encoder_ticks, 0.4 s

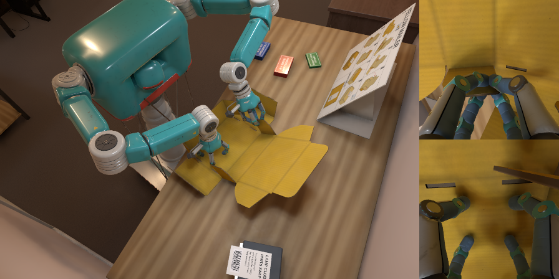R joints 91 36 -84 93 92 -77 -57, 463 -74 16, 0 3 -100, -68 74 2, 64, tips 0 -39 123, 39 0 123, 0 39 123, -38 0 123. L joints 97 45 -91 108 -115 69 -46, 526 109 60, 49 -2 -87, -64 -69 -34, 2, tips 0 7 123, 7 0 122, 0 -8 122, -7 0 123. Torso joints 327. Base. Camera 890 -416 939, -43 34 -83, 75 66 -12
3084,2461,1089,3112,3095,1175,1395,64,0,-39,123,39,0,123,0,39,123,-38,0,123,3156,2560,1011,3274,735,2836,1529,2,0,7,123,7,0,122,0,-8,122,-7,0,123,327,0,0,2048

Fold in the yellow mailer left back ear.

3070,2464,1083,3116,3079,1195,1393,65,0,-40,123,41,0,125,0,39,123,-39,0,123,3138,2534,1034,3177,936,2854,1380,0,0,-10,111,-12,-1,110,1,13,108,17,-1,106,326,0,0,2048
